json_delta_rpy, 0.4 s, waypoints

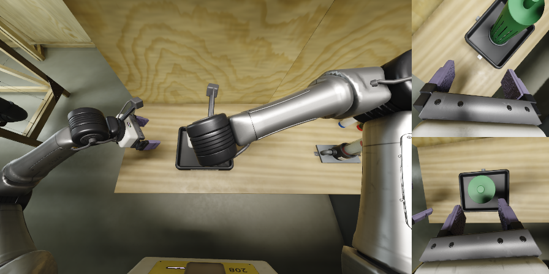R 400 7 346, 51 7 -86, 13 -99 -1, 66. L 427 212 268, 31 -48 -82, -83 -55 1, 94. Base. Head 2 66. Camera 219 2 711, 41 1 -91, 3 -100 0

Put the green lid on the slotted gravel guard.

{"done": true}
